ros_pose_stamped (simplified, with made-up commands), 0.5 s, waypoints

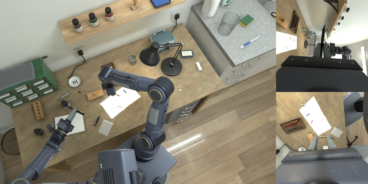R 428 -220 286, 1 0 -100, -85 53 -1, 31. L 486 23 283, 34 -94 0, 0 0 100, 9. Base. Camera -38 -26 1416, 29 -25 -92, -68 -73 -2
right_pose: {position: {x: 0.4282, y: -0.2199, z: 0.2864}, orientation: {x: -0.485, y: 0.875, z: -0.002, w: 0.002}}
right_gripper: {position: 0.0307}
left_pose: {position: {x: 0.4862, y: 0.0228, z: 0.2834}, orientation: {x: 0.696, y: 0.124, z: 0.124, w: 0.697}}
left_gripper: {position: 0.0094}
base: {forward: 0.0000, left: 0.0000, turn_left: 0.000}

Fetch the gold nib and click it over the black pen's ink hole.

right_pose: {position: {x: 0.4276, y: -0.2199, z: 0.2867}, orientation: {x: -0.485, y: 0.875, z: -0.002, w: 0.002}}
right_gripper: {position: 0.0284}
left_pose: {position: {x: 0.4856, y: 0.0228, z: 0.2838}, orientation: {x: 0.697, y: 0.122, z: 0.124, w: 0.696}}
left_gripper: {position: 0.0000}
base: {forward: 0.0152, left: 0.0094, turn_left: -0.024}
